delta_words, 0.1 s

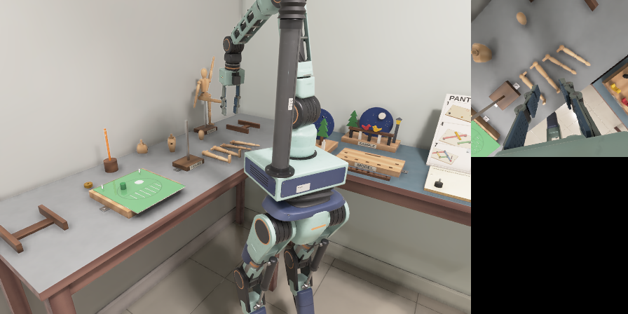R -21 344 1333, -5 99 12, 88 -1 48, 46. Base. Camera 1438, 0 40 92, 100 -1 0

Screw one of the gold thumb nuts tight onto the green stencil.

R right 39 down 18 away 45 tipnear 1 tipright 1
